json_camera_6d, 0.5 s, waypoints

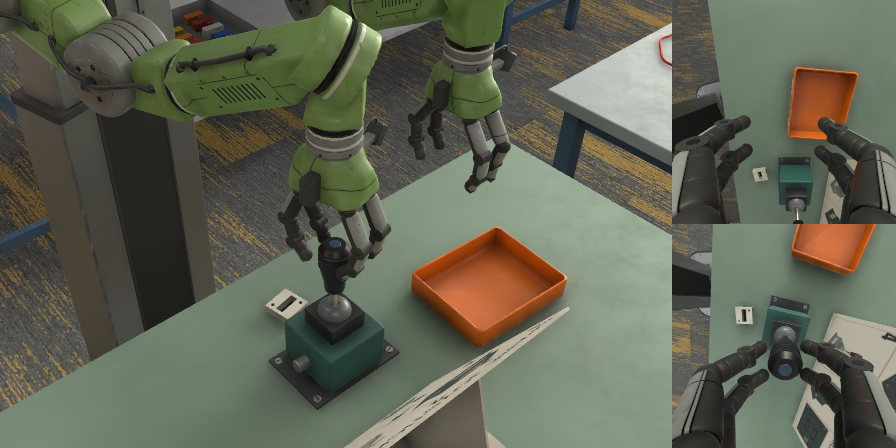R -3 31 940, -1 76 66, 82 38 -43, 36, tips 18 -26 147, 18 26 147, -18 26 147, -18 -26 147. L 158 -83 1085, 0 76 65, 65 50 -58, 75, tips 18 45 147, 18 -45 147, -18 -45 147, -18 45 147. Base. Camera 827, 0 -76 -65
{"right": {"position": [-0.003, 0.031, 0.940], "rotation": [0.572, -0.534, 0.622, 0.820, 0.379, -0.428], "gripper": 0.036, "thumb": [0.018, -0.026, 0.147], "index": [0.018, 0.026, 0.147], "middle": [-0.018, 0.026, 0.147], "ring": [-0.018, -0.026, 0.147]}, "left": {"position": [0.158, -0.083, 1.085], "rotation": [0.764, -0.423, 0.488, 0.646, 0.500, -0.577], "gripper": 0.075, "thumb": [0.018, 0.045, 0.147], "index": [0.018, -0.045, 0.147], "middle": [-0.018, -0.045, 0.147], "ring": [-0.018, 0.045, 0.147]}, "base": [0.000, 0.000, 0.000]}

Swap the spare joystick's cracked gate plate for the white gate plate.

{"right": {"position": [-0.003, 0.031, 0.940], "rotation": [0.572, -0.535, 0.622, 0.820, 0.379, -0.428], "gripper": 0.013, "thumb": [0.018, -0.017, 0.147], "index": [0.018, 0.018, 0.147], "middle": [-0.018, 0.018, 0.147], "ring": [-0.018, -0.019, 0.147]}, "left": {"position": [0.158, -0.083, 1.085], "rotation": [0.764, -0.423, 0.488, 0.646, 0.500, -0.577], "gripper": 0.075, "thumb": [0.018, 0.045, 0.147], "index": [0.018, -0.046, 0.147], "middle": [-0.018, -0.046, 0.147], "ring": [-0.018, 0.046, 0.147]}, "base": [0.000, 0.000, 0.000]}
